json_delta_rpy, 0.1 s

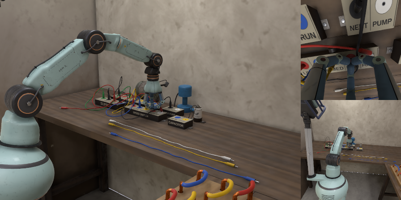R 596 -119 46, 0 0 -100, -64 -77 0, 4, tips 0 -10 133, 9 5 132, -9 5 132. Base. Camera -681 -1248 560, 72 64 -26, 67 -74 -1

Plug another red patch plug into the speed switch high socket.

{"arm": {"position": {"x": -0.1, "y": 0.1, "z": 2.0}, "grip": 0.09, "thumb": {"thumb_x": 0.0, "thumb_y": -6.1, "thumb_z": -0.1}, "index": {"index_x": 4.7, "index_y": 2.8, "index_z": -0.2}, "middle": {"middle_x": -4.7, "middle_y": 2.9, "middle_z": -0.2}}}
